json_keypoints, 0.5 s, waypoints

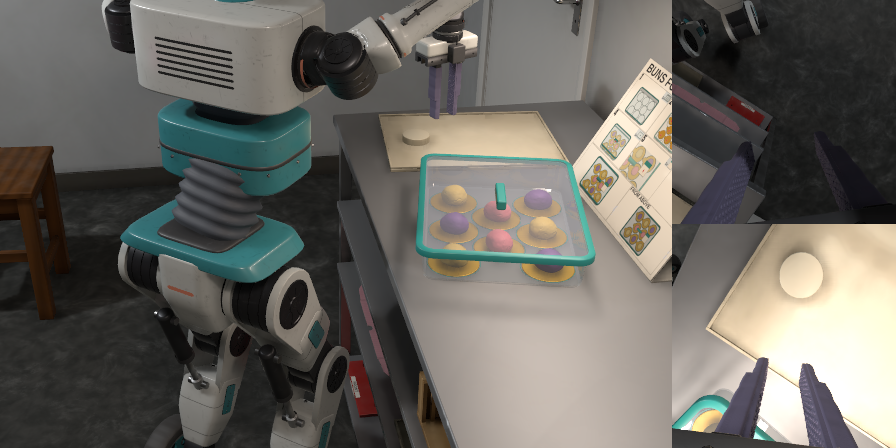R 469 -248 125, 0 0 -100, 86 -50 0, 34. L 419 200 198, 0 -1 -100, 17 98 -1, 66. Base. Camera -1269 -979 901, 75 43 -49, 50 -87 0
{"right": {"points": [468.2, -247.8, 245.2, 445.0, -234.3, 125.1, 492.0, -261.7, 125.3]}, "left": {"points": [419.4, 201.0, 318.0, 426.6, 242.5, 197.7, 411.7, 158.0, 198.2]}, "base": [0.0, 0.0, 0.000]}

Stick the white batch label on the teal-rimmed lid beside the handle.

{"right": {"points": [466.5, -249.9, 245.4, 443.4, -236.1, 125.3, 490.5, -263.5, 125.5]}, "left": {"points": [419.5, 199.0, 318.6, 426.8, 240.8, 198.4, 411.8, 156.3, 198.8]}, "base": [-90.3, 6.0, -0.144]}
